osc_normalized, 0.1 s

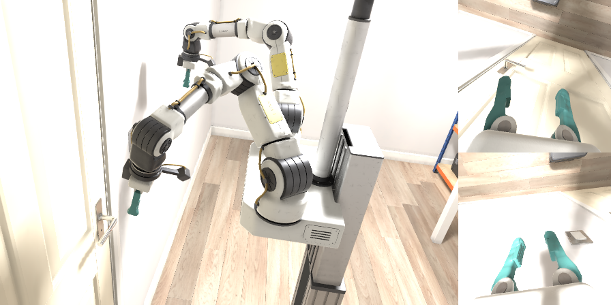R 438 -426 1324, 10 0 -99, -16 99 -2, 32. L 395 281 1285, 22 -21 -95, 3 98 -21, 72. Camera 156 985 1834, 5 -87 -49, -99 -12 10

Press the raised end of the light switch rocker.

[0.044, 0.049, -0.066, 0.012, -0.066, 0.035, 1.00, -0.032, 0.009, -0.092, -0.078, -0.090, -0.010, -1.00]
